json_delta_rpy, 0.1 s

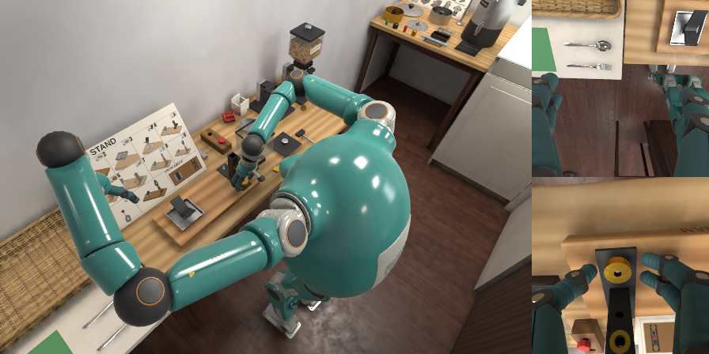R 353 23 60, 18 1 -98, -1 100 1, 47, tips 0 -35 146, 12 30 146, -12 30 147. L 333 494 380, 0 -1 -100, 0 -100 1, 126, tips 0 75 145, 12 -74 147, -12 -74 147. Base. Camera -196 552 1059, 40 -48 -79, -73 -68 4

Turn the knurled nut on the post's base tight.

{"right": {"grip": 0.35}}
